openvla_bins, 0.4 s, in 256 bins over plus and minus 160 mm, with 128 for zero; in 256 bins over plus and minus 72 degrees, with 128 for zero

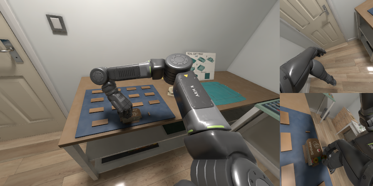R -82 110 487, -11 78 61, 88 37 -31, 12, tips 15 33 124, 24 61 125, 7 60 125, -10 40 63, -21 39 57. L -570 159 -7, -10 78 61, 60 54 -59, 96, tips 15 12 123, 21 -106 124, 4 -106 125, -13 -107 122, -28 -104 102. Base. Head -38 30. Camera 470, 11 -78 -61

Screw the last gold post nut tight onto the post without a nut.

128 127 128 119 193 179 0 129 131 127 128 127 128 127 126 128 128 128 125 128 129 126 128 128 128 128 128 128 255 128 128 128 128 128 128 128 128 128 128 128 128 128 128 128 128 128 128 128 128
